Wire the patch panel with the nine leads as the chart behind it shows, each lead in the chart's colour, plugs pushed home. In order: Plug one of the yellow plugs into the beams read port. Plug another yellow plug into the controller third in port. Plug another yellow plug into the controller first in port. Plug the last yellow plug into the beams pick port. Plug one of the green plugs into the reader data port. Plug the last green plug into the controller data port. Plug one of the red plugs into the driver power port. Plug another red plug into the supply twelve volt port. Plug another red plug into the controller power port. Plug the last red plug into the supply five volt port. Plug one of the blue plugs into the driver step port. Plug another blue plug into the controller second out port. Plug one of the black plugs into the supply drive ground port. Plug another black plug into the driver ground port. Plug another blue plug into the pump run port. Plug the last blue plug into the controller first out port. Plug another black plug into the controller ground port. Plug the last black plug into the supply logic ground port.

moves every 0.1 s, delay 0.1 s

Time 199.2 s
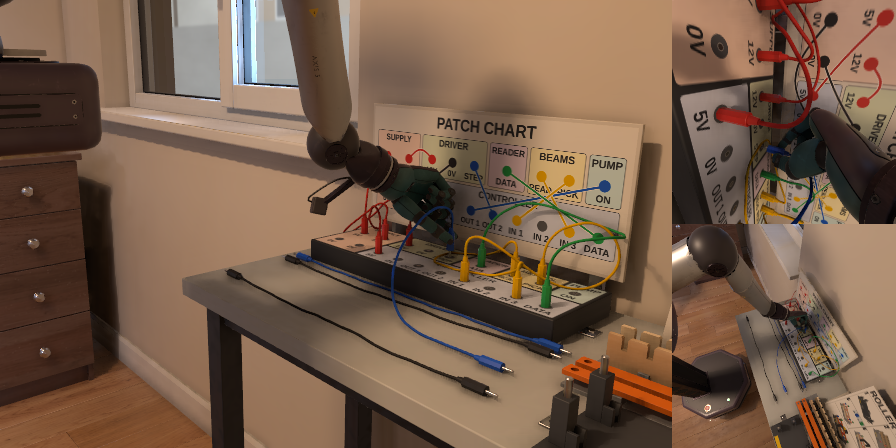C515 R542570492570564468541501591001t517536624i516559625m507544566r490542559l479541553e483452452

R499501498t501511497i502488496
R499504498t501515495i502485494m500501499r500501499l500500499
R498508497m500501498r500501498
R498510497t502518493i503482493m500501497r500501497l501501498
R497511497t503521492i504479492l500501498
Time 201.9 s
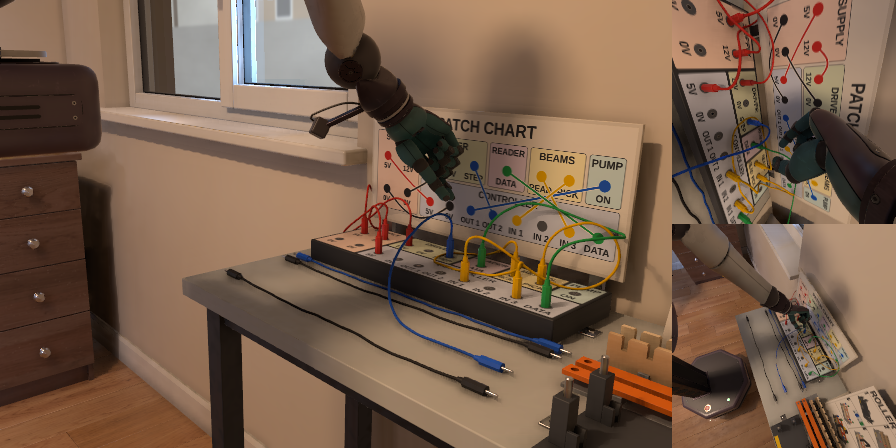C515 R539549477546580462540519590006t515531624i515563626m506543572r490541563l478540557e471424442

R507493438497504511500m500500502r500500502
R506499435497505508500m500500501l501500501
R504506435497506504500m500501501r500500502
R502511435497507500500l501499501
R500517437498508496500
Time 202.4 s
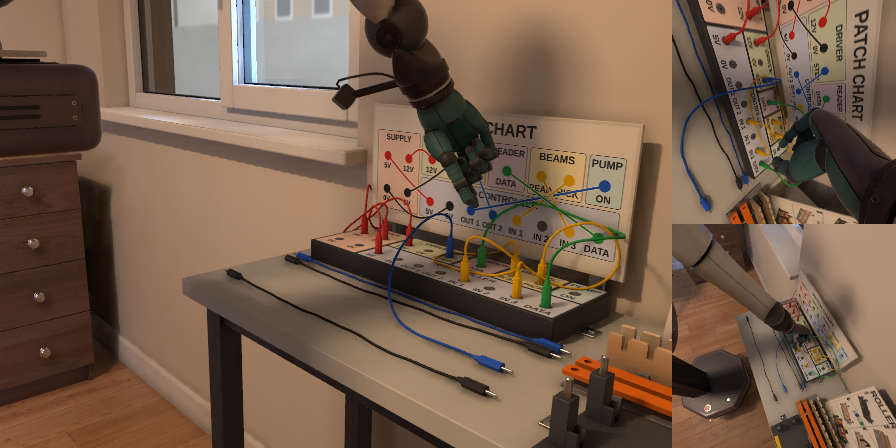C515 R542547453533584456542528586007t515531624i515563626m506543574r490541565l479540559e471421434

R498522440499509492500
R497526445500510488500e527527418
R496529452501510484500e526538422
R495532461502511482500
R495535470503510481500
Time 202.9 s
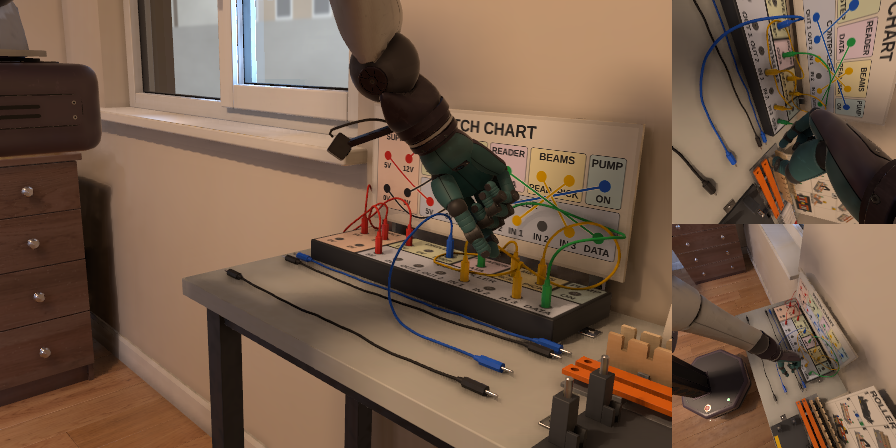C515 R542558426536579450557523578007t515531624i515563626m506544574r490541566l479539560e482429403

R494540480503510481500
R494543486503509482500e523567477
R495540493502506486500
R496534496502504491500
R498521499
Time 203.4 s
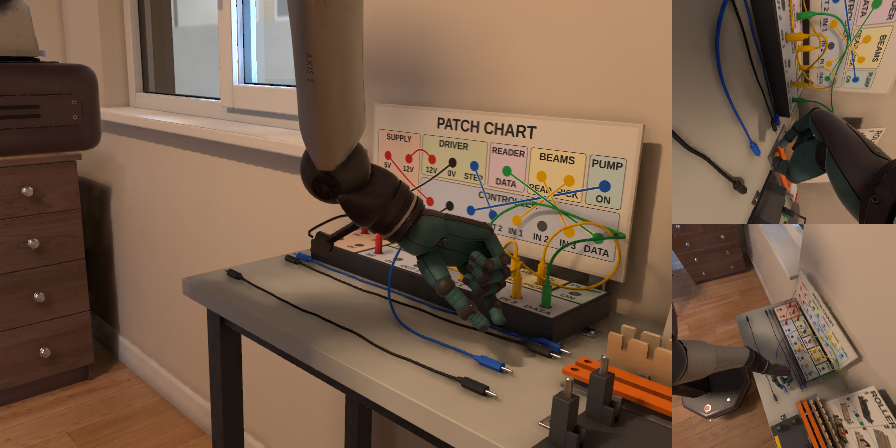C515 R540575417548570447572503570007t515531624i515563626m506544574r490541566l479539560e492455389

R498510500
hold
hold
hold
R498504499500498500500
R498509498500497500500
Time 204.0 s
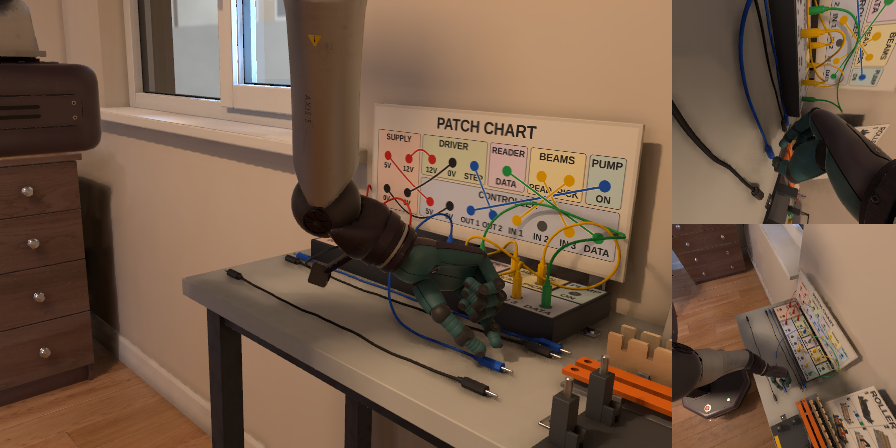C515 R540580417550568447573499569007t515531624i515563626m506544574r490541566l479539560e494462389

R498513497
R499512499
R499508500
hold
Ri500501500
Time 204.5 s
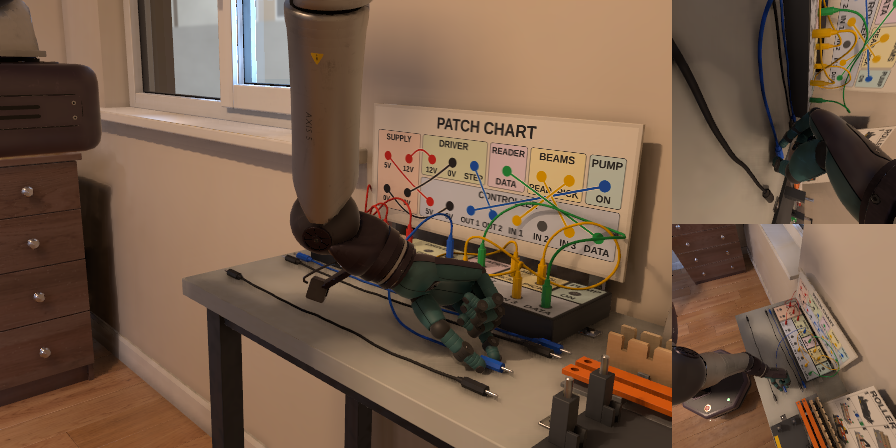C515 R540585416552568448571499570007t515531624i515562625m506544574r490541566l479539560e495466388

Rt501499501
Rt501503501i501495500
hold
Rt501505500i501495500
Rt501507500i501493500
Ri501492499
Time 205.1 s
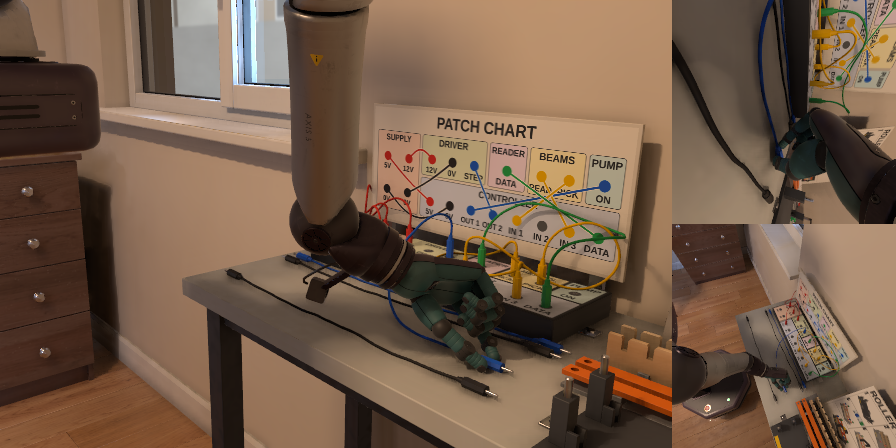C515 R540585416552568448571499570004t514533625i515561626m506544574r490541566l479539560e495466388

Rt501502499i501495499
Rt501506498i502491497m500500499r500500499l500500499
Rt501510496i502487495m500500497r500500497l500500498
Rt502512496i503485495l501500497
Rm500500497r500500497
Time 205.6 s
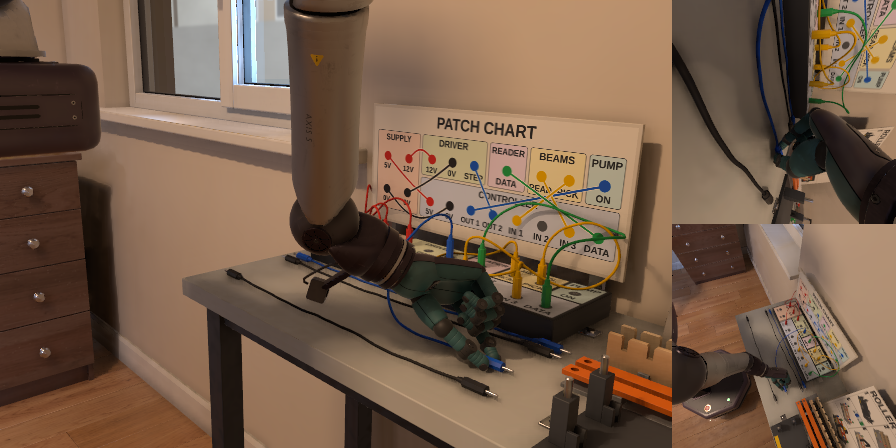C515 R540585416552568449571499571000t515537624i515559626m506544572r490541564l479539558e495466388

R497496499m500500497r500500497l501501497e499496498
R497484500i503484495m500500497r500500497e496485496
R496469503500500500500t501511497m500500497r500500497l500500498e493472497
R495456509500499498500t501508497i501489496m500500497r500500497l500500498e491462502
R493450515500499497500t500506498i500493497m500500497e490458506
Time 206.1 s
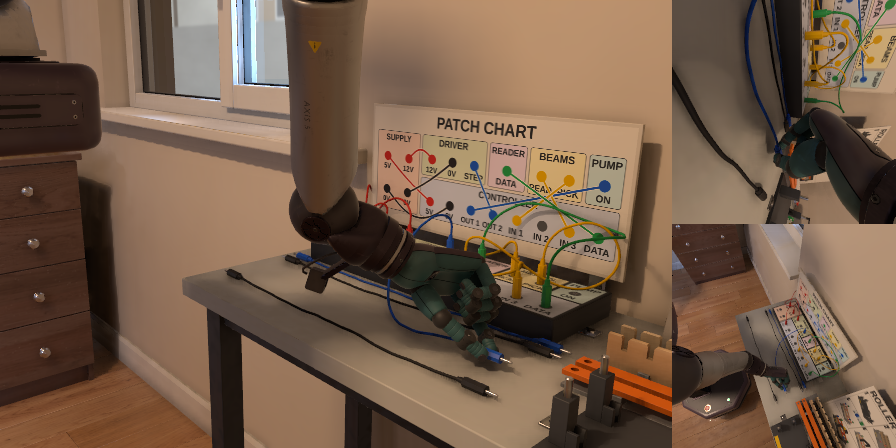C515 R539578417552568449571499571000t515536625i517557626m506544568r490540560l479540554e493458388

R492448521501500496500t501507498r500501499l500501499e489459510
R494449527502500495500e489463513
R497452533503500494500i501493498e491469516
R505463537505501493500t501509498i501492498e497483517
R515479540507503492500t502507498i501493498m500500501e505503518
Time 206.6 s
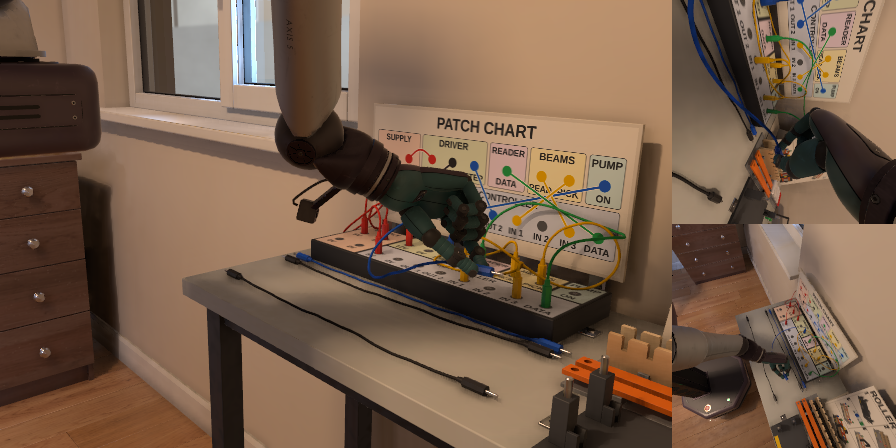C515 R537558427557566451570493571000t514536625i516558626m506544566r490541559l479540553e489444392

R521502537509504492500l500500501
R524524531509504492500
R521539521508503494500t501508498
R516545513506502495500e517555510
R510543507504502497500t501509497i502492497e512548507
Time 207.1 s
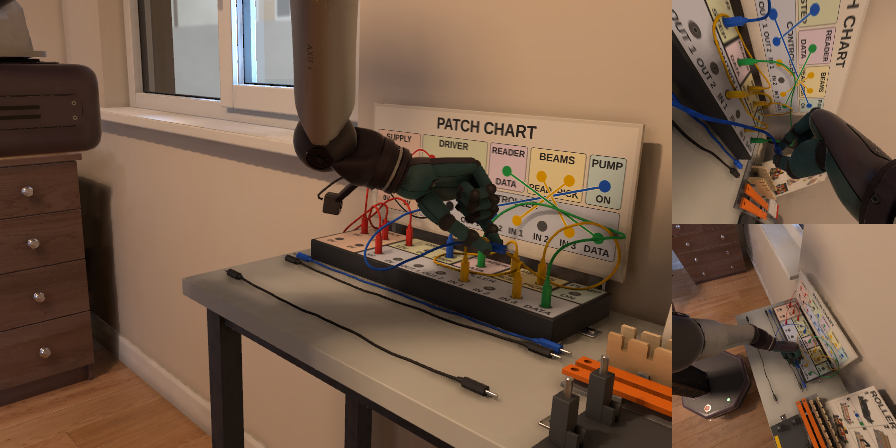C515 R546560442561565456572477565000t515536625i516558626m506544567r490541559l478541554e494455399

R506537503503501498500t501510497i502490497m500500499r499501499l500501499e508540505
R502526502t501509497i501491497m500501498l500501498
R500513501t500507498i500493498m500500499l500500499
Rt501507498
Rm500499501r500500501l501499501
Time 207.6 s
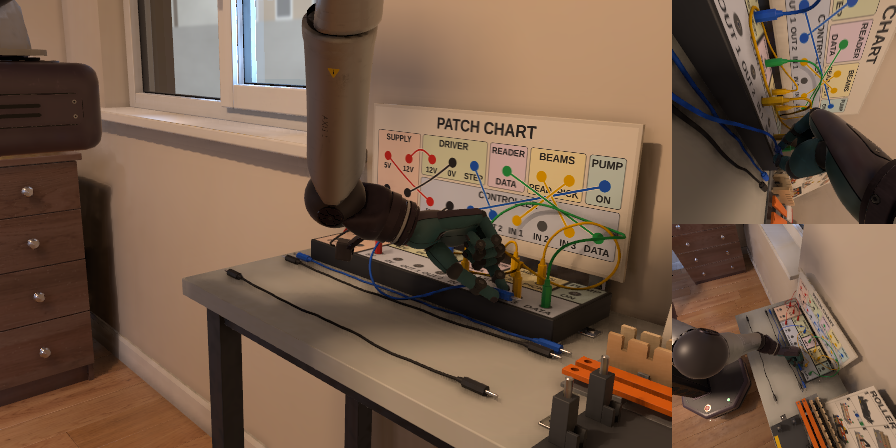C515 R549575444562565457572472563000t515536625i516558626m506545565r490542558l478541552e498470402

hold
hold
R500501500t501506498i501494498m500500501r500500501l500500501
R500503500
R500505500m500500501
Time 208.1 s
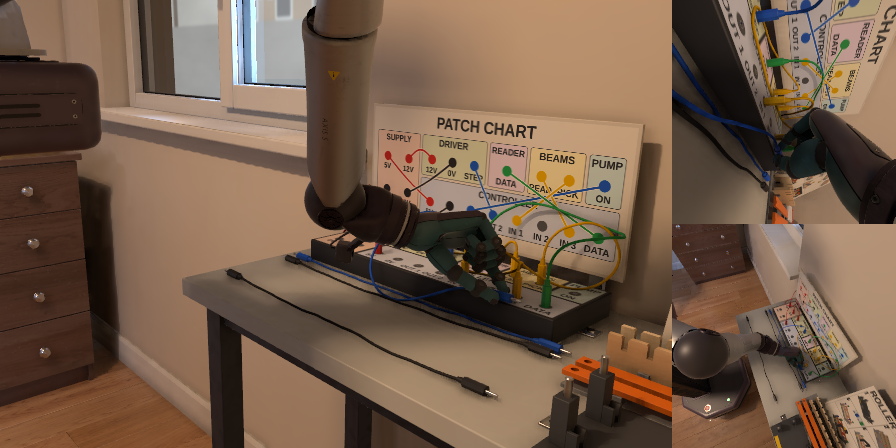C515 R549575444562565457572472563000t515536624i516558626m507544567r490542559l478540554e498470402

R499505500t501506499m500500501
Rt501505499m500500501r500499501l501500501
R499502499t502504499i501495499m500500502
Rr500499502l501499502
Rt503503500m500500502
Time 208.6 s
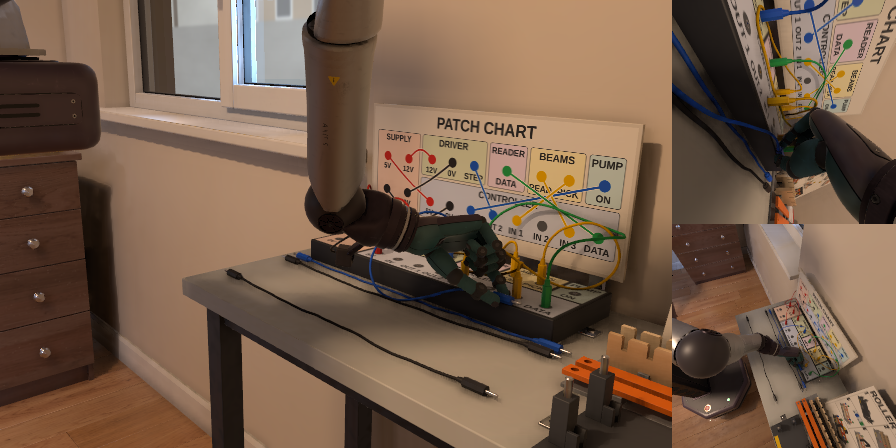C515 R550576444563565457572472563000t514537624i516559626m507544569r490541561l479540555e498472403

Rm500500502r500500502
R499499500501501501500t503504499i501493498l500500501
R499487501502501504500t503509497i502489496m499500500
R499472502504502508500t502513496i502485495m500500497r500500497l500501498e494467487
R500460502507503513500t501512496i501488496e489453482
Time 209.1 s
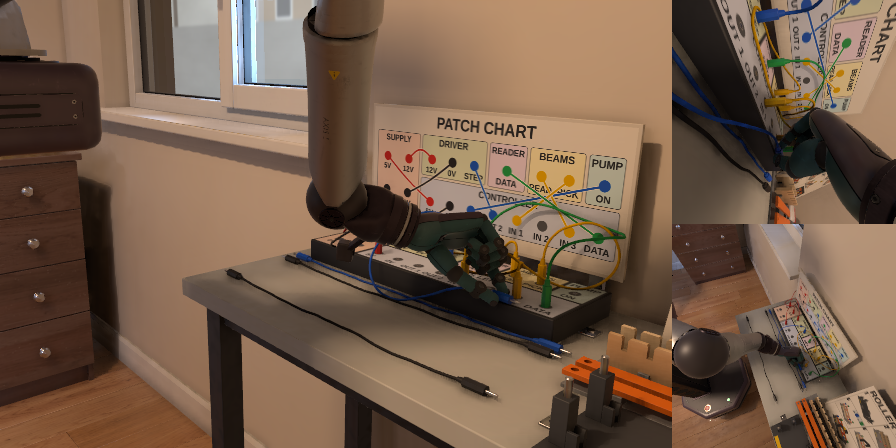C515 R550574445560568458573473562000t516536625i516558626m506544570r490541563l478539557e498470402

R501457503509505517500t501509497i501492498m500500497e485448481
R502458504511507518500t501508498i501493498m500500497r500501498l500501498
R503461506511509518500t501509497i501491497
R502464507511510517500t501508498i501492498r500501498
R502467508511512516500t501509497i501491497e485465500
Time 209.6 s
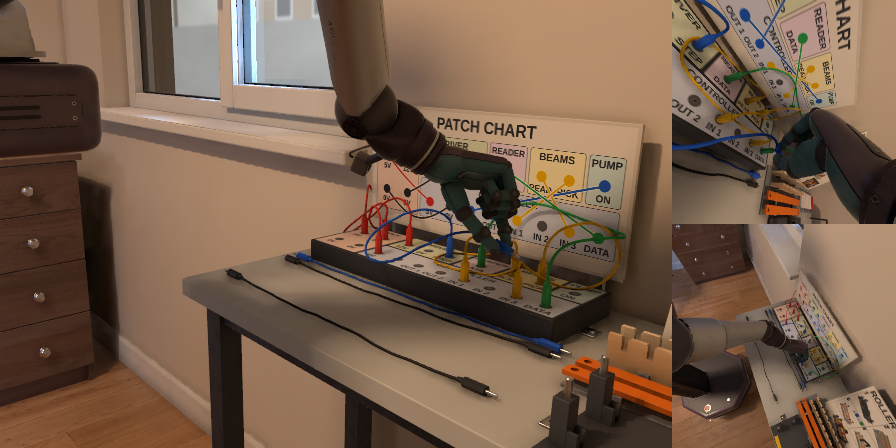C515 R550558446537585464584485552000t515536625i516558626m506544566r490542559l478541553e492449395

R500470509511513515500t501510497i502490497m500501499l501500499e487472502
R500473511511515514500t501507498i501493498e490478503
R498476513511516513500m500500501r500500501l501500500
R498479513511517511500t501508498
R497482513511518509500l500500501
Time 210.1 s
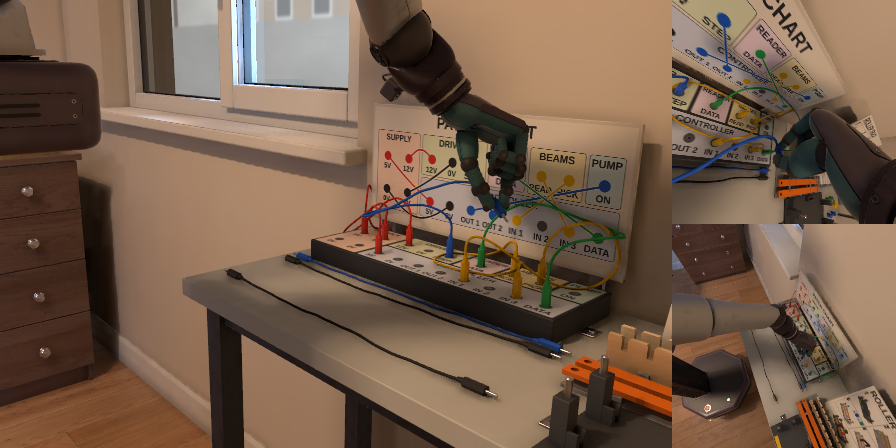C515 R549546452510596474595498530001t515536625i516558626m506544566r490542558l479541553e486437396

R495485513510519507500
R494487514510520505500
R494490514510520503500
R493493513510521502500
R492495512510521500500
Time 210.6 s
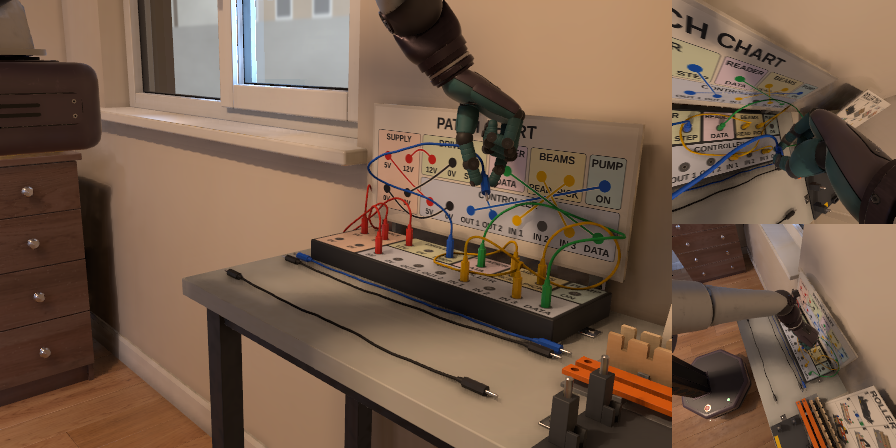C515 R546540459496600491600504498000t515536625i516558626m506544566r490542559l478541553e486435399

R492497512510520498500
R491499512510520497500e502503507
R491502511511519495500
R491504510511519494500
R491505509511519493500
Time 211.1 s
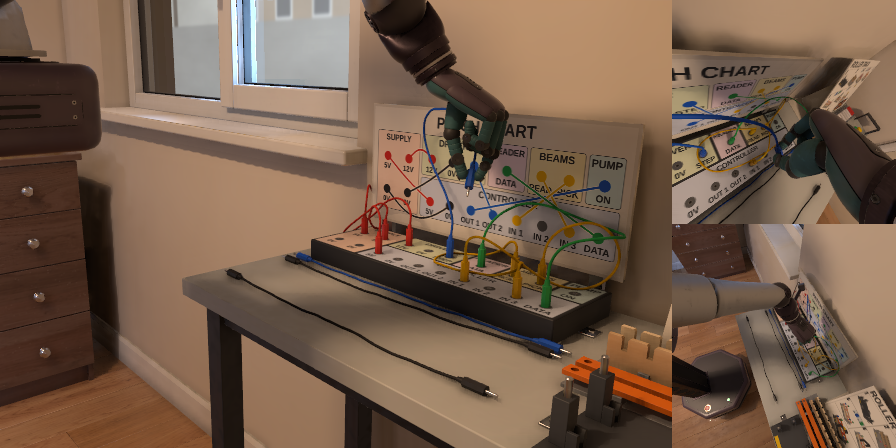C515 R543540464499600507596503471000t515536625i516558626m506544566r490542559l478541553e486435402

R490506509511518493500
R490508508512517491500
R490510507512517490500
R490512506513517490500
R490514505513516490500t500507498m500500501e510517507
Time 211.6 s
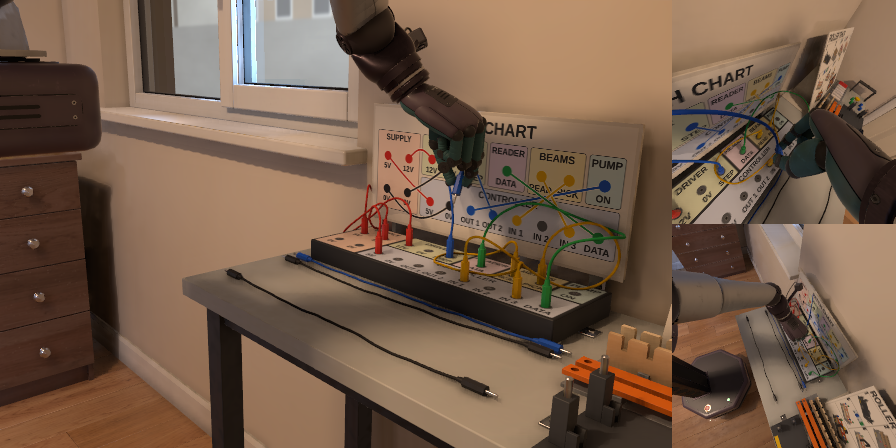C515 R540544469518595524583499444000t515536625i516558626m506544566r490542559l478541553e488438406

R491515504513515489500e511521507
R491518504513515488500
R491521503513514487500
R491526502514514487500
R492532500513512487500
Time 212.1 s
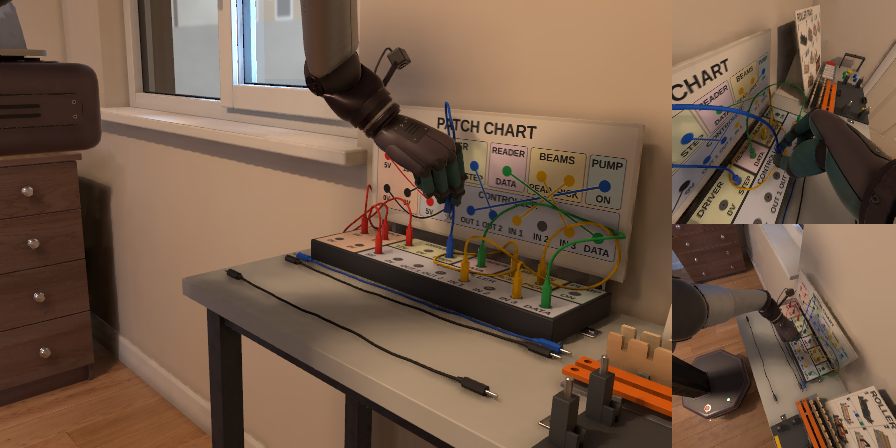C515 R537552471541584536568498426000t515536625i516558626m507544567r490542559l478541553e493448410

R493537499512511488500
R495537499509508491500
R496532499505505494500e508536509
R498520499502502497500
hold
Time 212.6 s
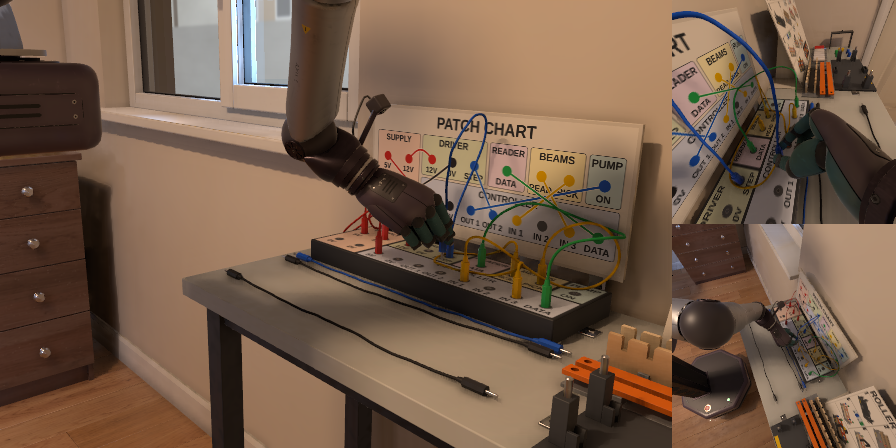C515 R536566471555574540559500419000t515536625i516558626m507544567r490542559l478541553e497463415

hold
hold
hold
R499503499
R498506499
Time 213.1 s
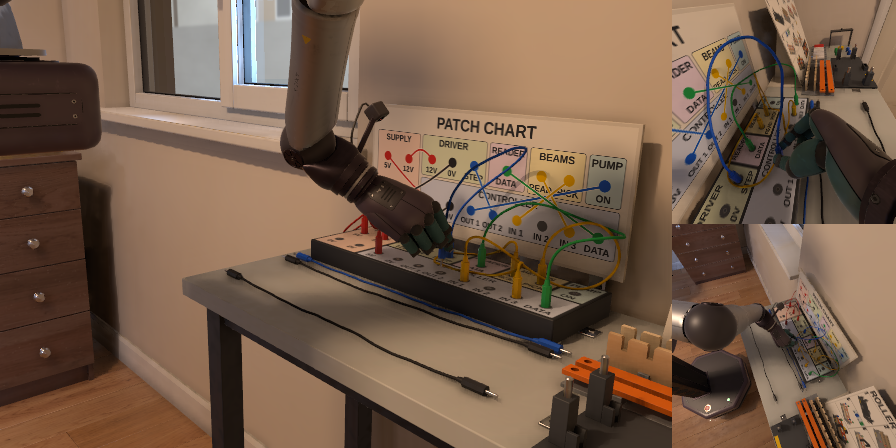C515 R536567471555573540559500419000t515536625i516558626m507544567r490542559l478541553e498466416

R498506499
R499504499
R499503499
R499503499
hold
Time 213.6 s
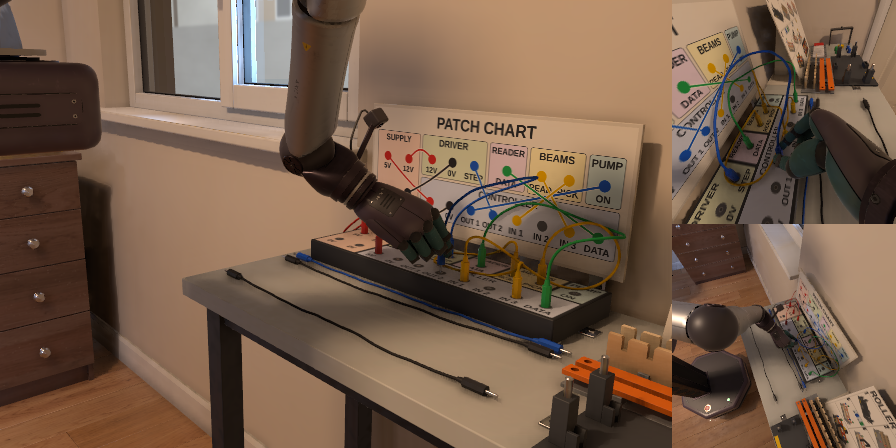C515 R535570471555573540559500419000t515536625i516558626m507544567r490542559l478541553e498467416

R499501500
hold
hold
hold
hold
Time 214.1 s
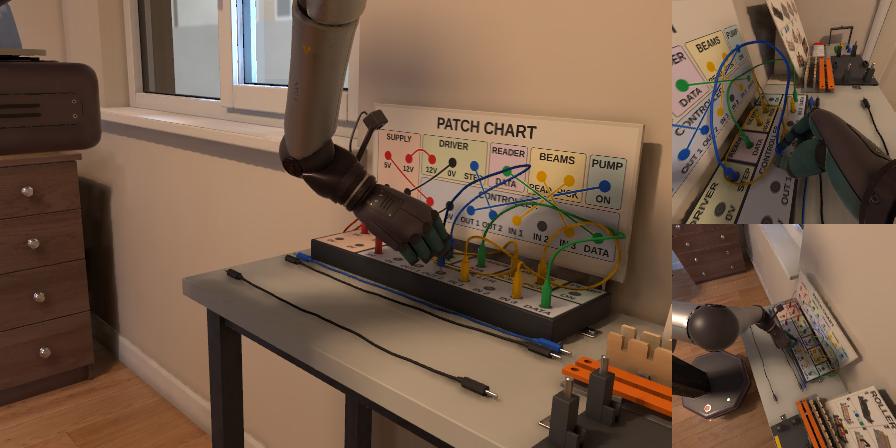C515 R535570471555573540559500419000t515536625i516558626m507544567r490542559l478541553e498468416

Rt500509497i501491497r500500501l500499501
R499501500t501514495i503486495m500500499l500499500
R499504501t501518493i503482493m500500498r500500499l500500499
R498508501m500500497r500501497
R498510501t502521492i503479491l501501498
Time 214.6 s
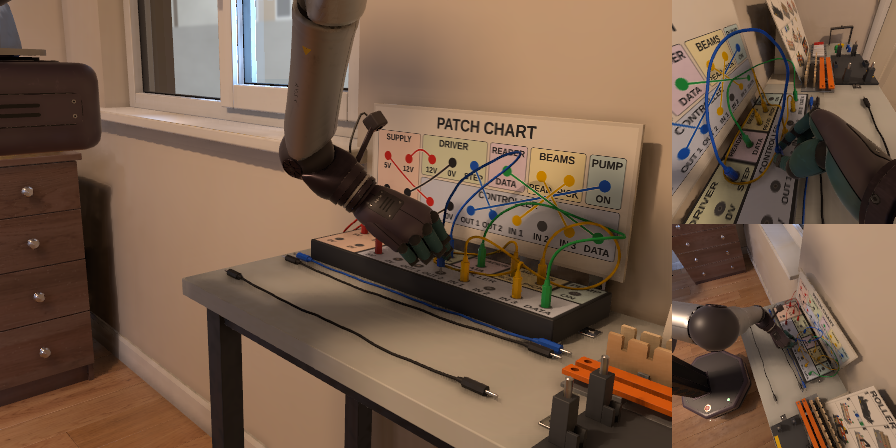C515 R535571471555573540559500419000t515536624i516557626m507544566r490542559l478541553e498468417

R497511501t502524490i504476489m500501498l500501498
R497510501t503527488i503473487
R498510501t502529487i500469484r499500499
R498510500499500501500t503532485i503466481m500500499
Rt504533483i505464480
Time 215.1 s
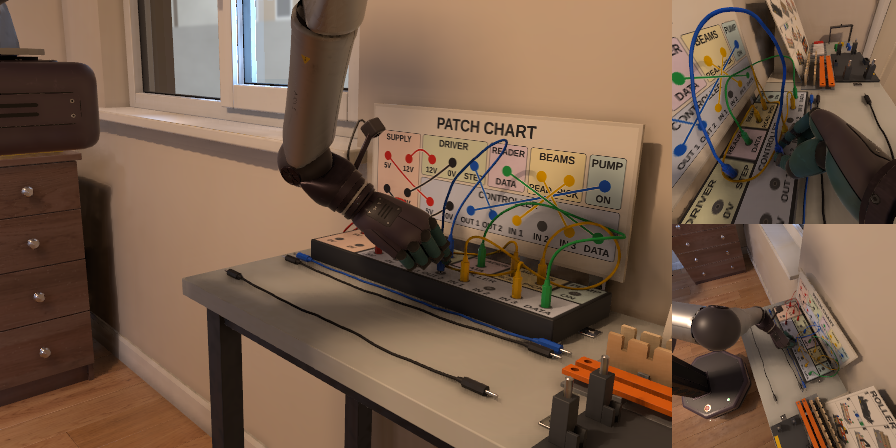C515 R535573471556572540559499419000t515538624i517558626m507545563r490543556l478542551e498470418

hold
hold
hold
hold
hold
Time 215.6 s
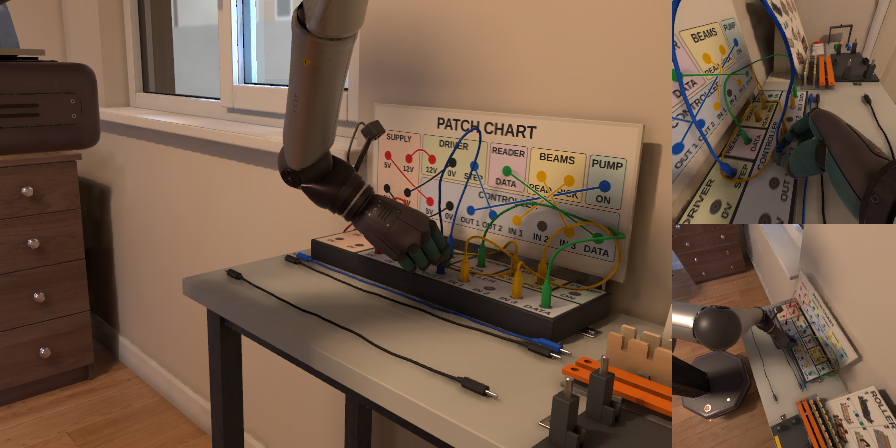C515 R535574471556573539558499419000t515539624i517558626m507545563r489543556l478542551e498471418

hold
hold
hold
R499502499t504530486i505467483
R500499498t502514495i502484494
